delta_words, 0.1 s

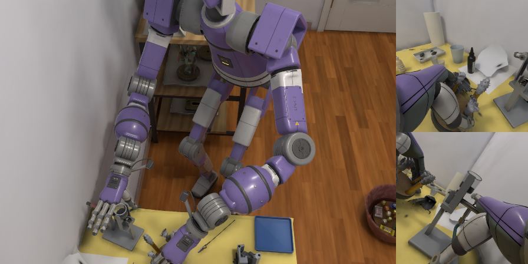R -259 1104 584, -11 87 -48, -26 -49 -83, 96, tips 47 -30 111, 26 149 89, 4 153 102, -18 145 97. L -106 1087 477, -44 86 24, 46 -2 89, 61, tips 15 -9 124, 21 -85 125, 4 -86 125, -13 -98 122. Base. Camera 1827, 0 76 65, 100 0 0

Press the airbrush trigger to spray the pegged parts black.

R down 24 away 4 tipaway 3t500499499i500494508m500500500r500500501 L right 1 up 2 away 2 tipaway 0 close 15t504464493i500520499m499510498r501509501 B500500500
